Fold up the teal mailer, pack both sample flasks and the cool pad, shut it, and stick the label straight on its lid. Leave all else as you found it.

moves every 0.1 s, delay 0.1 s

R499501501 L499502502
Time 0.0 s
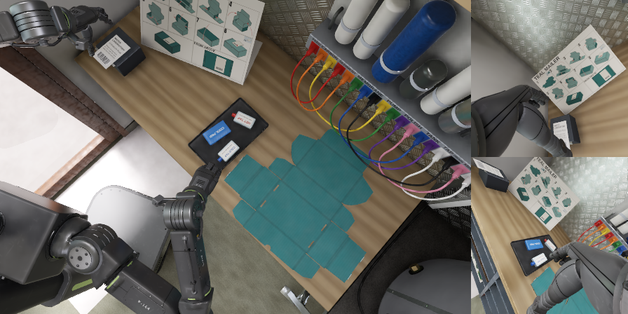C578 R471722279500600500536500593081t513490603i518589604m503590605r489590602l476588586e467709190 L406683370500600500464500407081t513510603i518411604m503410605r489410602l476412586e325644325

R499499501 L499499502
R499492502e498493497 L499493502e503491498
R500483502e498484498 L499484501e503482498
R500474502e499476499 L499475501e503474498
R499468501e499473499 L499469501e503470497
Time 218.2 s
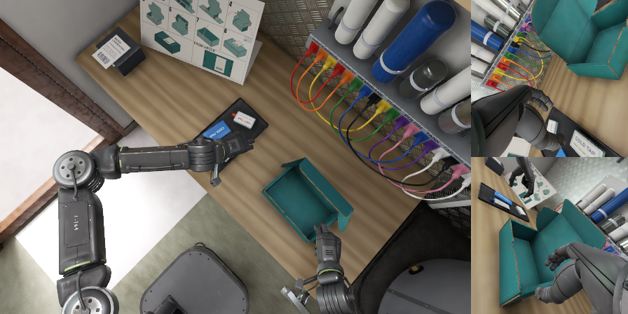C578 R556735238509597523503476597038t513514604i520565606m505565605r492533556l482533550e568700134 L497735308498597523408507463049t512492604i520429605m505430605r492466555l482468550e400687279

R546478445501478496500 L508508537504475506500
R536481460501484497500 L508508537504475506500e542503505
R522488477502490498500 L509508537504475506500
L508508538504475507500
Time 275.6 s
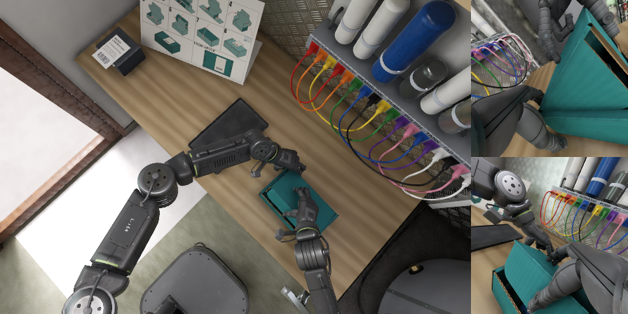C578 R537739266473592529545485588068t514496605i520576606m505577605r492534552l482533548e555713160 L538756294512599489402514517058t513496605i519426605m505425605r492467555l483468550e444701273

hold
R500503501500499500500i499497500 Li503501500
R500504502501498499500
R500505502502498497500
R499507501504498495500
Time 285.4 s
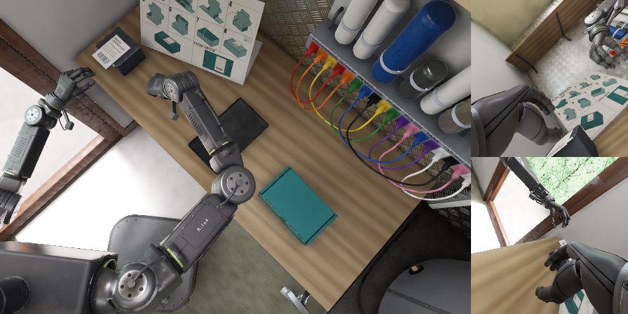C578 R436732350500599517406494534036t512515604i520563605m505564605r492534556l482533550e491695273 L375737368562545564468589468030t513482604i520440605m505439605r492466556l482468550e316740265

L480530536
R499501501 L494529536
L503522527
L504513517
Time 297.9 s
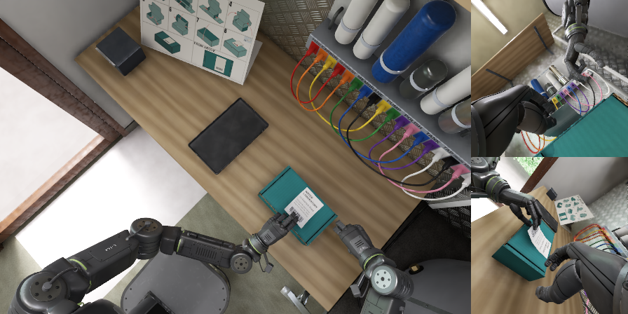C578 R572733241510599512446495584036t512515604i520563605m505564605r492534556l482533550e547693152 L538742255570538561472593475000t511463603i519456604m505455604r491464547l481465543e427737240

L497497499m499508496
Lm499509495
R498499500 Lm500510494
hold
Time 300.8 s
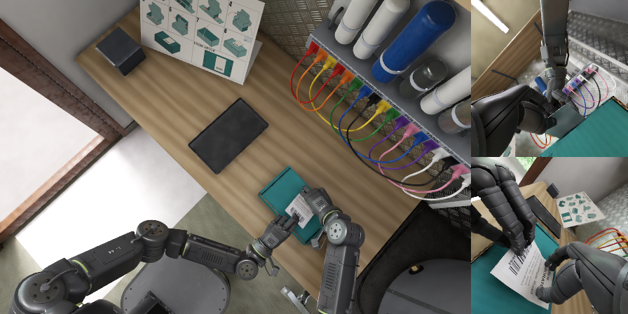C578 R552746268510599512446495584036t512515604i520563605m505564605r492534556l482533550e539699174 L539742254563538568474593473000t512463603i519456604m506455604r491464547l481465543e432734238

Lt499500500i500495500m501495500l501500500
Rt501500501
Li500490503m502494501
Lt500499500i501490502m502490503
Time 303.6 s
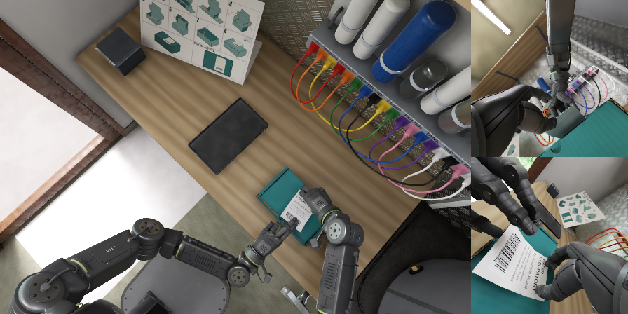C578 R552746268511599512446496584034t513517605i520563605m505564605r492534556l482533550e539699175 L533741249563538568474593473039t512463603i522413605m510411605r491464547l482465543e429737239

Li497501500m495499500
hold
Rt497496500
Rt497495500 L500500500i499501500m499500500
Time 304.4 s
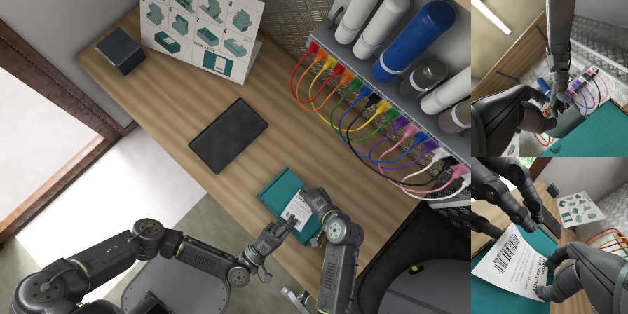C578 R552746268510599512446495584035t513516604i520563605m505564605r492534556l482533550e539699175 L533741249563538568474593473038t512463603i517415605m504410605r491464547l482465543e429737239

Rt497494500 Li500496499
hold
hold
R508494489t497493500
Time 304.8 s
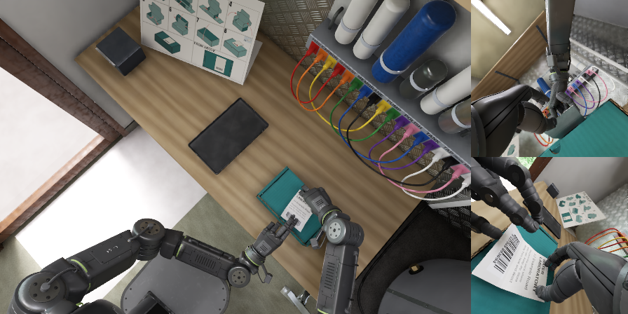C578 R552746268510599512446495584035t513516604i520563605m505564605r492534556l482533550e539699175 L533741249563538568474593473040t512463603i517412605m504410605r491464547l482465543e429737239

R516486479501499500500
R527484465501498500500e515491471 L499500500
R531487457t501502500
R528497460500498500500t502505500
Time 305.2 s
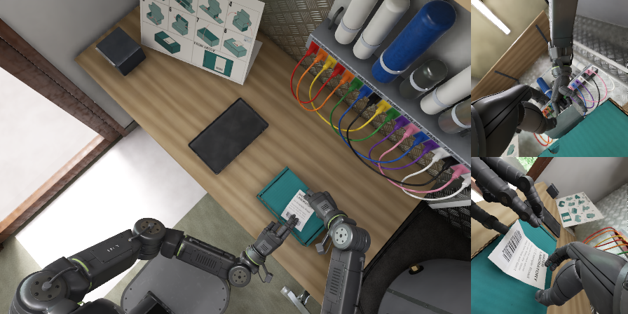C578 R556744264510599513446495584041t510510604i520563605m505564605r492534556l482533550e541699170 L534742250563538568474593472040t512463603i517411604m504410605r491464547l482465543e429737239

R521506469
R513511482
R506512491t501501500
R502509496
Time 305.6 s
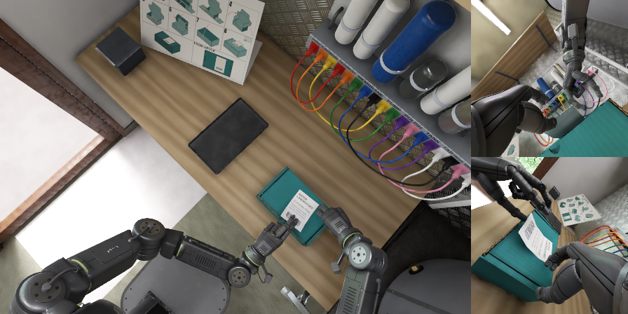C578 R564744253510599513444495583037t512514604i520563605m505564605r492534556l482533550e544698162 L534742249563538568474593473040t512463603i517411604m504410605r491464547l482465543e429737239

R499505498
hold
hold
hold
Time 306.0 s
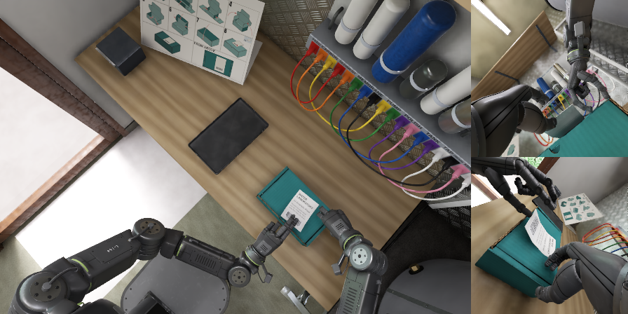C578 R565746252510599513444495583036t512515604i520563605m505564605r492534556l482533550e544699162 L533742249563538568474593473040t512463603i517411604m504410605r491464547l482465543e429737239

hold
hold
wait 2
R499501500 L499501499
Ri501501500 L498503499
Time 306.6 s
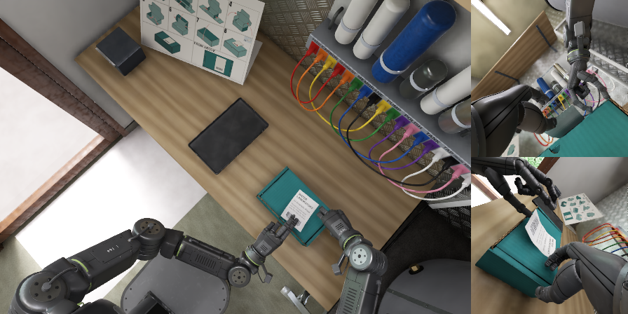C578 R565746252510599513444495583036t512515604i520563605m505564605r492534556l482533550e544699162 L533742249563538568474593473040t512463603i517411604m504410605r491464547l482465543e429737239

R499502500 L498505499
L498506500
L499505500
Ri500501501
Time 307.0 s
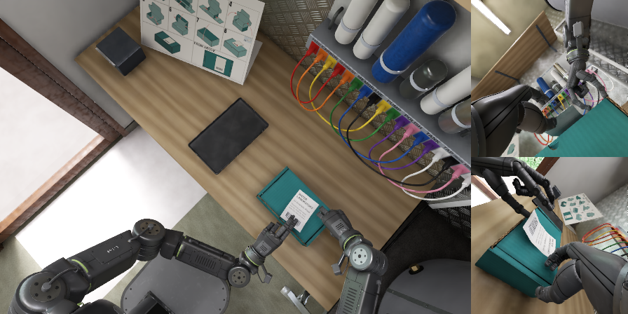C578 R565746252510599513444495583036t513515604i520563605m505564605r492534556l482533550e544699162 L533743249563538568474593473040t512463603i517411604m504410605r491464547l482465543e429737239

L499501500
hold
hold
hold
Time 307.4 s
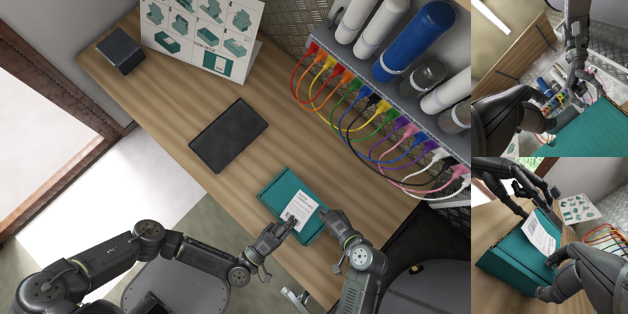C578 R565746252510599513444494583036t513515604i520563605m505564605r492534556l482533550e544699162 L533744249563538568474593473040t512463603i517411604m504410605r491464547l482465543e429737239

hold
hold
L498499501
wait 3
Ri501502500
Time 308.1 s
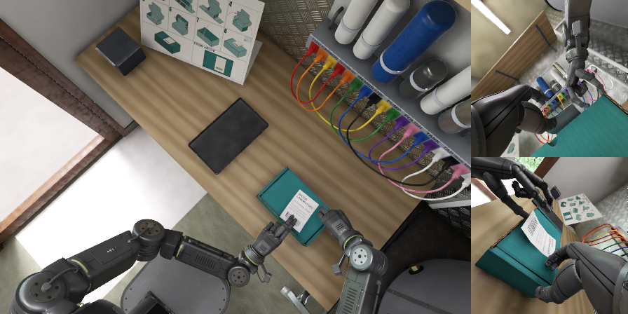C578 R565746252510599513444494583036t513515604i520563605m505564605r492534556l482533550e544699162 L533744249563538568474593473040t512463603i517411604m504410605r491464547l482465543e428737239

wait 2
L500501500
L501502500
L502503500
L503502501
L503501503
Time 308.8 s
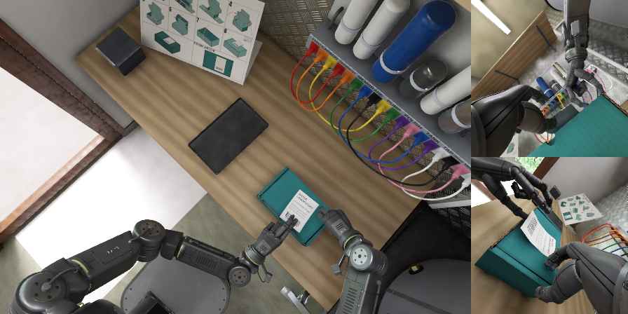C578 R565746252510599513444494583036t513515604i520563605m505564605r492534556l482533550e544699162 L534744249563538568474593473040t512463603i517411604m504410605r491464547l482465543e429737238

L504499504
L505498505
Ri500502501 L505497504
L503497503
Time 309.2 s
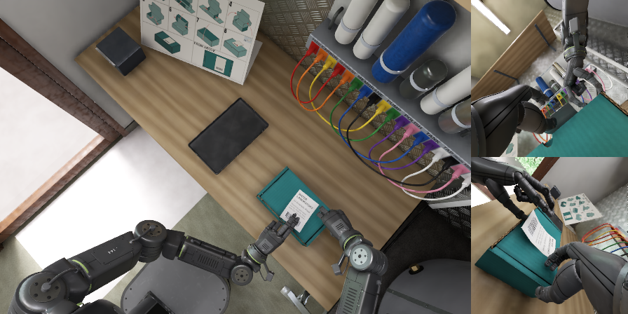C578 R565746252510599513444494583036t513515604i520563605m505564605r492534556l482533550e544699162 L535745251563537568474593473040t512463603i517411604m504410605r491464547l482465543e430736238

hold
hold
hold
Ri500503500 L500499501
L501499502
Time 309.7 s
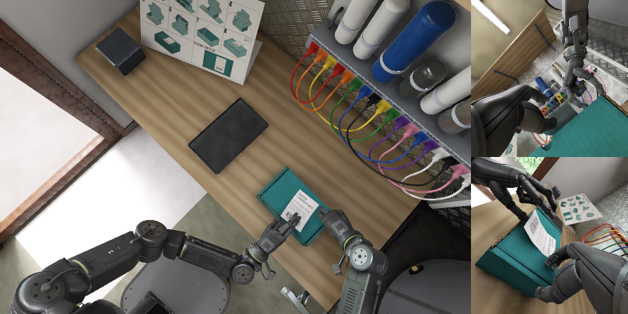C578 R565746252510599513444494583036t513515604i520563606m505564605r492534556l482533550e544699162 L536744251563538568474593473040t512463603i517411604m504410605r491464547l482465543e431736238

hold
hold
hold
hold
Li501501500m500510501
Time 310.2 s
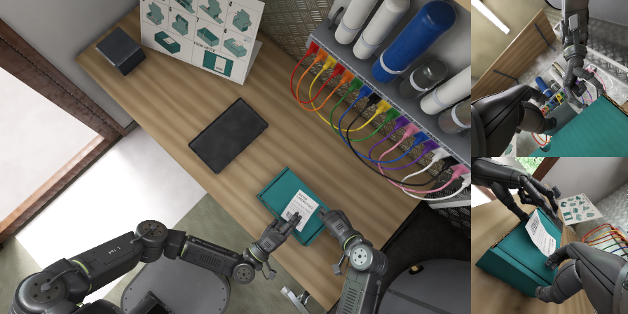C578 R565746252510599513444494583036t513515604i520564605m505564605r492534556l482533550e544699162 L537744252563538568474593473040t512463603i517411604m504410605r491464547l482465543e431736238

Ri501503500 Li501510503m499510501
Li502510503m498509501
Li502510502m498507501
R498502500 Li501511502m499506502
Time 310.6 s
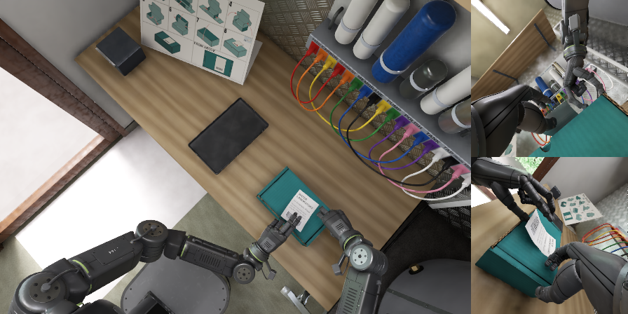C578 R565746252510599513444494583037t513515604i520564605m505564605r492534556l482533550e544699162 L537744252563538568474593473030t512463603i519420607m502421606r491464547l482465543e431736238

Li500511501m500506501
Ri501502501 Li499510501m501507501
Li499510500m501508500
Li499510499m500507500
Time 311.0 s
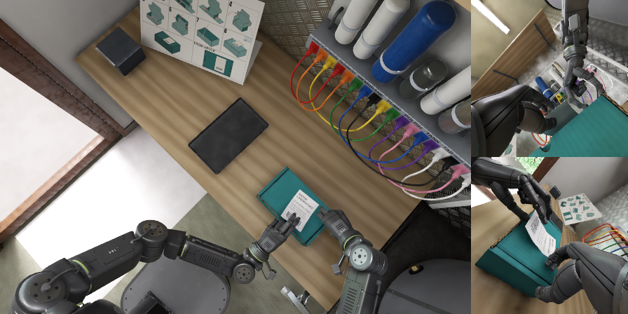C578 R565746252510599513444494583036t513515604i520563605m505564605r492534556l482533550e544699162 L537744252563538568474593473019t512463603i519433609m502429608r491464547l482465543e431736238

Li499510499m500507500
Li499510498m500507500
Li499510498m500507500
Ri500503501 Lm500507499
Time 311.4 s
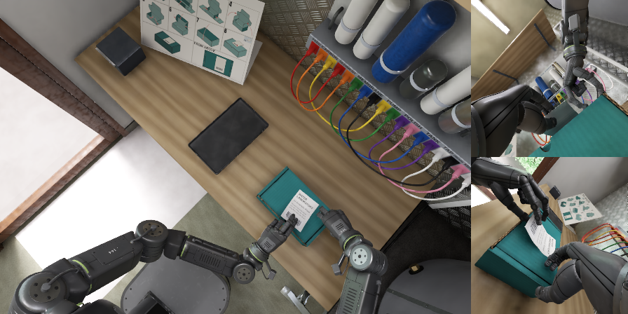C578 R565746252510599513444494583036t513515604i520563605m505564605r492534556l482533550e544699162 L537744252563538568474593473008t512463603i518446607m503439608r491464547l482465543e431736238

Li500504499m501508499
Lm501508498
Lm501507498
Lm500505499
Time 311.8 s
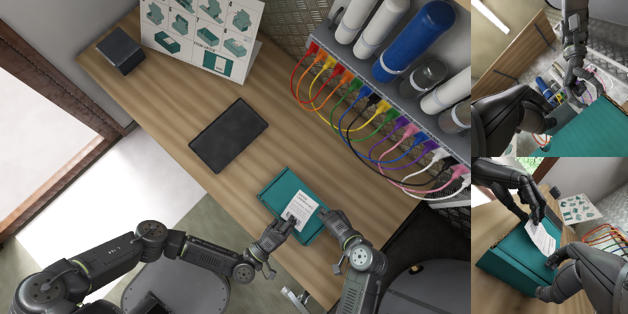C578 R565746252510599513444494583036t513515604i520563606m505564605r492534556l482533550e544699162 L537744252563538568474593473001t511463603i518451606m503448606r491464547l482465543e431736238

hold
Ri501504500
hold
hold
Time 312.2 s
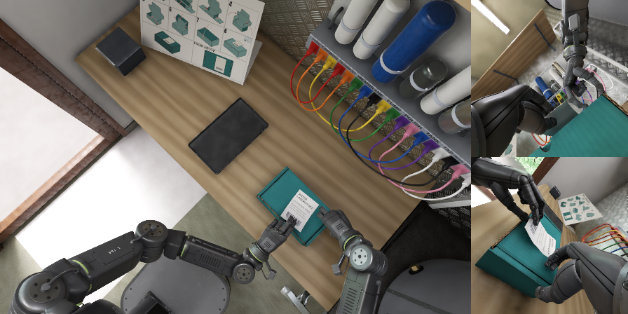C578 R565746252510599513444494583036t513515604i520563605m505564605r492534556l482533550e544699162 L537744252563538568474593473000t511464603i518451606m503452606r491464547l482465543e431736238

hold
L500491502e503494508
L502484504e506489513
L505477507e507487515
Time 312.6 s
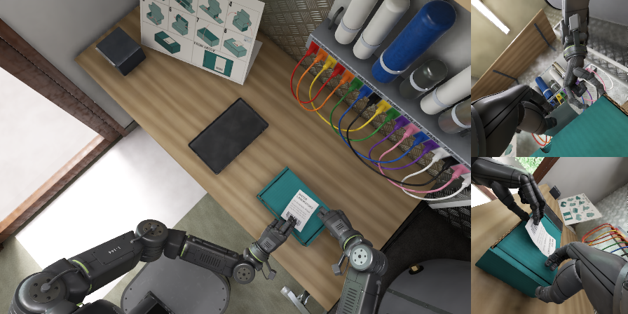C578 R565746252510599513444494583037t513515604i520564605m505564605r492534556l482533550e544699162 L537743252563538568474593473000t512464603i518452606m503452606r491464547l482465543e431735238

L507476510e508487513
L508476512e508488510
L509479512e509486511
L507483510e509487511
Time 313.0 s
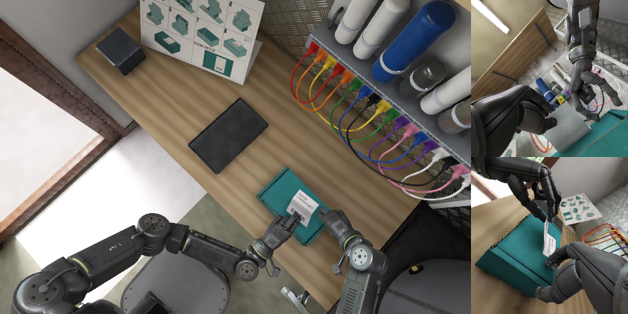C578 R565746252510599513444494583036t513515604i520564605m505564605r492534556l482533550e544699162 L539736255563538568474593473000t512464604i518452606m503452606r491464547l482465543e434732243

L505486507e507488510
L502490504i500502499e505491507
Ri501504501 L500491502
Li500501500
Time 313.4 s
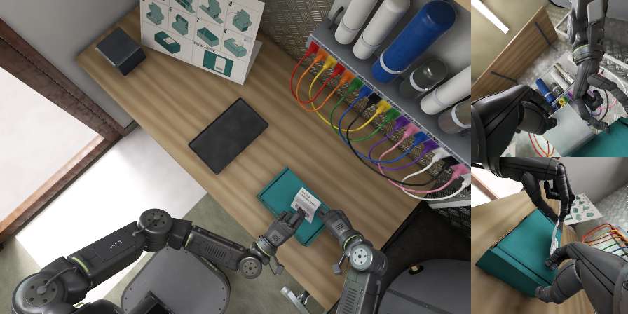C578 R565746252510599513444494583036t513515604i520564605m505564605r492534556l482533550e544699162 L541732257563538568474593472000t511464604i518453605m503452606r491464547l482465543e436728246

Li500499501
hold
hold
hold
